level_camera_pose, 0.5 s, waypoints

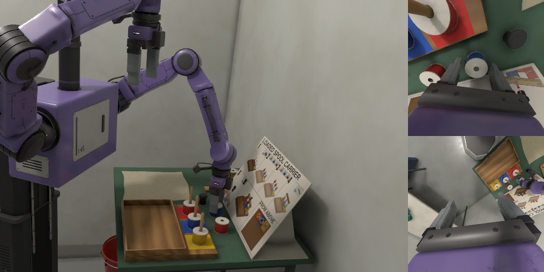R -130 214 1038, 0 100 0, 29 0 96, 94. L 122 730 1373, 0 100 0, 30 0 95, 64. Base. Camera 1569, 3 32 95, 99 -10 0
R467554510500600500529500596094 L530683593500600500530500595064 B500500500

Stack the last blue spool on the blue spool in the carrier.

L531683593500600500530500595035
